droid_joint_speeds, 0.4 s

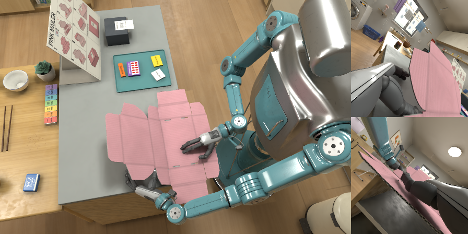R joints 29 13 -83 101 -52 -74 86, 420 44 790, 60 11 -79, 78 12 61, 13, tips 72 84 72, 22 111 122, 6 112 122. L joints 48 7 -1 36 92 -57 -10, 650 110 849, -1 -99 -15, -99 -1 11, 96, tips 11 5 123, 21 -105 124, 4 -106 125. Torso joints 285. Base. Camera 612 421 1907, -11 -44 -89, -98 18 4

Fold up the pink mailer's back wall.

[0.00, 0.00, 0.00, 0.00, 0.00, 0.00, 0.00, 1.00, 0.001, 0.000, -0.002, 0.003, -0.002, 0.000, 0.003, -0.001, 0.000, 0.00, 0.00, -0.02, 0.03, 0.00, -0.06, 0.02, 0.00, 0.000, 0.000, 0.000, 0.000, 0.000, 0.000, 0.000, 0.000, 0.000, 0.000, 0.000, 0.000, 0.000]
